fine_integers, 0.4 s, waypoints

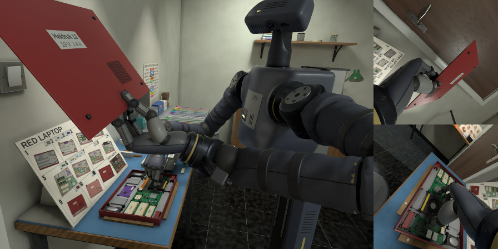R 427 -97 30, 2 -2 -100, 26 96 -2, 43, tips 15 8 125, 15 86 126, 6 46 62, -11 42 56, -22 42 51. L 482 321 443, 49 -14 86, -86 3 50, 0, tips 15 -41 124, 20 -53 125, 5 -51 125, -12 -48 117, -28 -53 108. Base. Camera 416 723 522, -11 -95 -29, -99 10 4
42723,-9660,3005,4144,30925,-348,4288,1509,805,12477,1508,8630,12558,602,4555,6245,-1055,4227,5596,-2204,4167,5104,48194,32107,44331,5039,3080,14672,0,1527,-4117,12364,2043,-5328,12475,543,-5107,12520,-1182,-4824,11744,-2752,-5324,10820,0,0,0

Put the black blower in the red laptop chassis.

42733,-9651,3694,4153,30993,-193,4297,1501,788,12476,1507,8603,12563,602,4455,6845,-1055,4127,5996,-2113,3945,5722,48179,32061,44314,5053,3201,14777,0,1535,-7916,10065,1936,-2930,11182,488,-4075,11943,-1168,-4628,11722,-2748,-5328,10819,16,-6,8
